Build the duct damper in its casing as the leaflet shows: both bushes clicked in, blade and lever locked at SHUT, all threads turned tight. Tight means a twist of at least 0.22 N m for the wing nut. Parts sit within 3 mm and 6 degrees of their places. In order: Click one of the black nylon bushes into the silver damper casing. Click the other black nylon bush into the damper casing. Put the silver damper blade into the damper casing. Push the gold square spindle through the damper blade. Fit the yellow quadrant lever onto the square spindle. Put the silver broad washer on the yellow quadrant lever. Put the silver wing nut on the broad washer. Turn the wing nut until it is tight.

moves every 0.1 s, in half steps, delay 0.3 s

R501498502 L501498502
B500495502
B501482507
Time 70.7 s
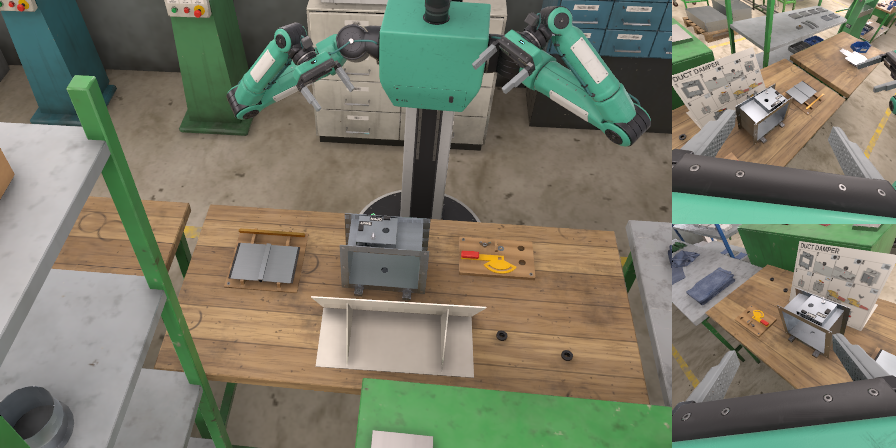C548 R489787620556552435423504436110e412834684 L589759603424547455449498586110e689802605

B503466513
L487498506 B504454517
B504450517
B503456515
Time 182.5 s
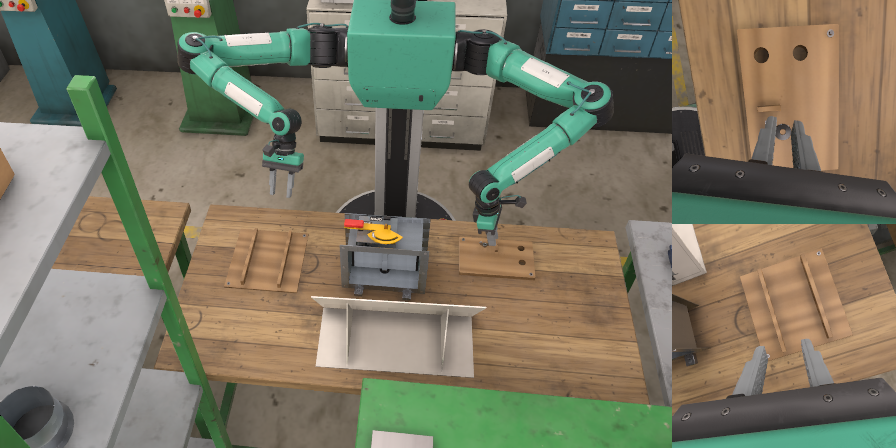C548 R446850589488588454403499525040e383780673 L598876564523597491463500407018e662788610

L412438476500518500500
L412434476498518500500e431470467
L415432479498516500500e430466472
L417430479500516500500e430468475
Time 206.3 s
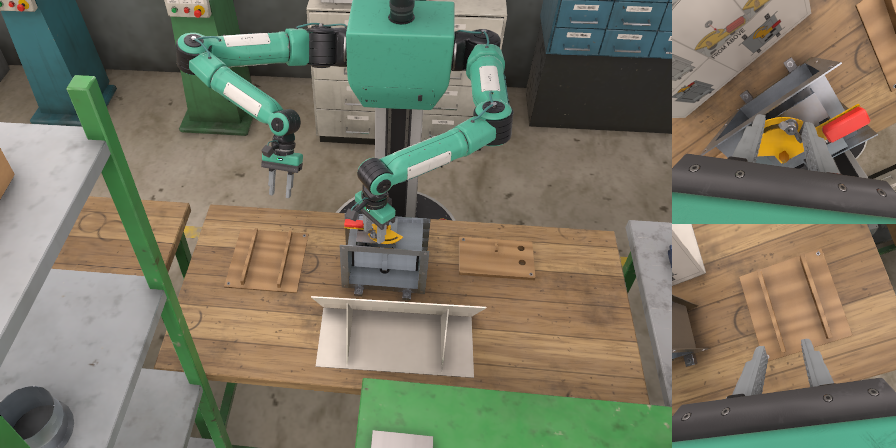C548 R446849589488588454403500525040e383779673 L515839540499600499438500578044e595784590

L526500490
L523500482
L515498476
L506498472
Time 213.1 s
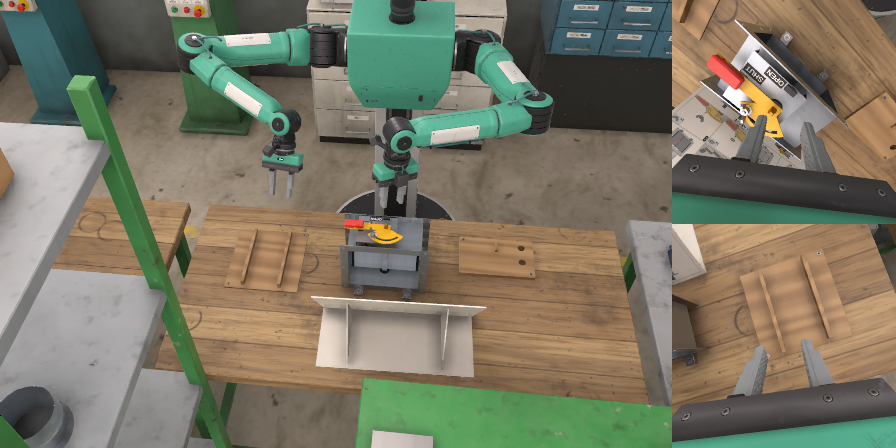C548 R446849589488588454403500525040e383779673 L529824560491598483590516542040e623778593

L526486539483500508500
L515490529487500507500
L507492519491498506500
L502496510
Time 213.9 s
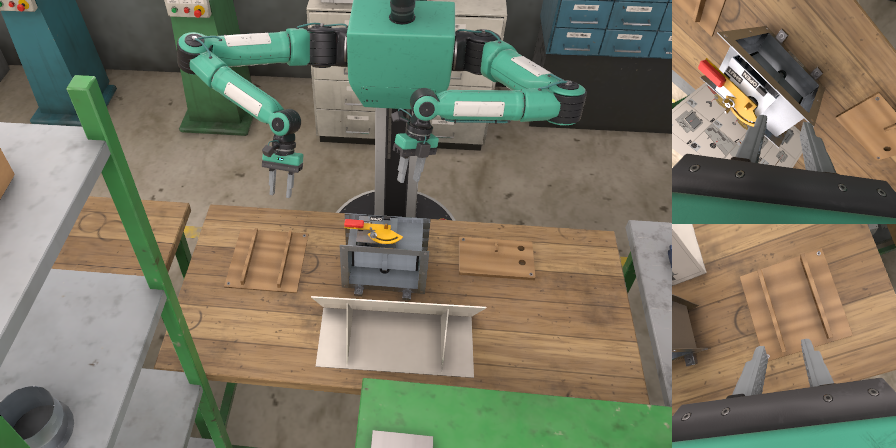C548 R446849589488588454403500525040e383779673 L537820572482592466587531538040e639776599

hold
hold
hold
hold
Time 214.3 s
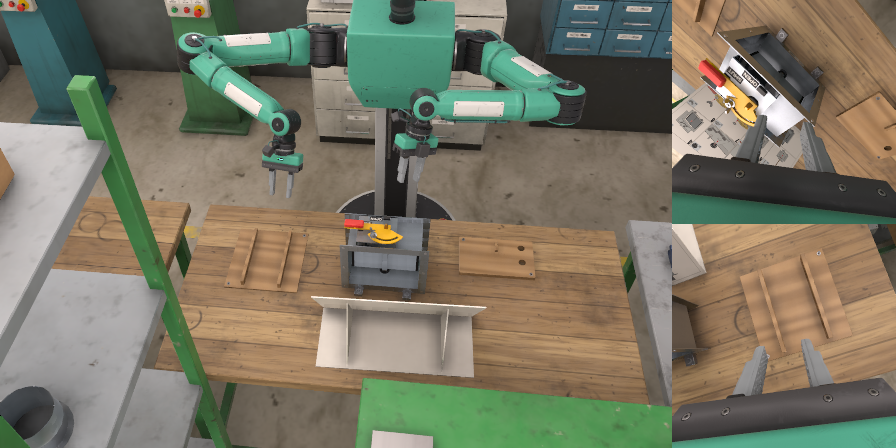C548 R446849589488588454403500525040e383779673 L537820572482592466587531538040e639776599

hold
hold
hold
hold
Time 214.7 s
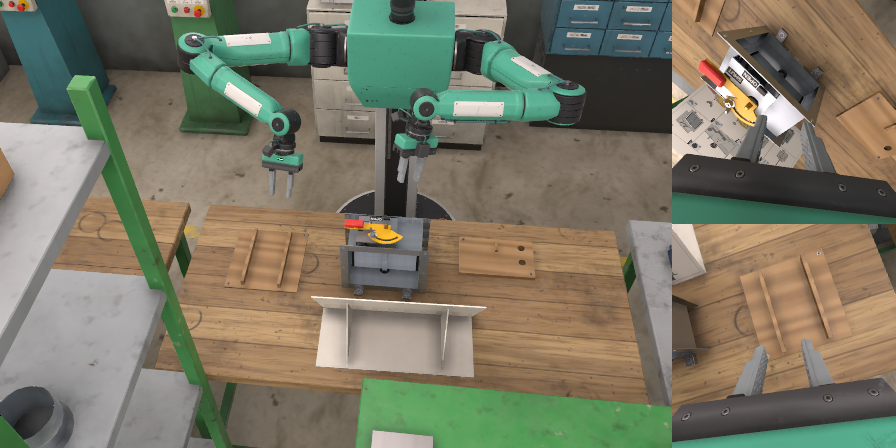C548 R446849589488588454403500525040e383779673 L537820572482592466587531538040e639776599

done
